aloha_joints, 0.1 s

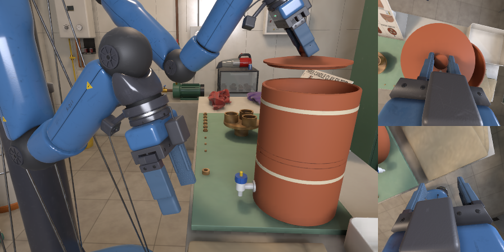R joints 15 -2 136 2 -114 -9, 427 -302 988, 34 -6 -94, -9 -100 3, 75. L joints -24 45 99 -20 -112 19, 666 35 1189, 57 9 -82, 15 -99 -1, 33. Torso joints 704. Base. Camera 515 -649 1223, -19 92 -33, 98 19 -1
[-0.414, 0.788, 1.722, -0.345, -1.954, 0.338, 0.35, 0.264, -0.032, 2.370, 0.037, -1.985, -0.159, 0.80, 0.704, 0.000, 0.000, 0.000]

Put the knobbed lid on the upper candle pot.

[-0.497, 0.813, 1.653, -0.383, -1.925, 0.405, 0.01, 0.265, -0.034, 2.373, 0.038, -1.985, -0.159, 0.80, 0.704, 0.000, 0.000, 0.000]
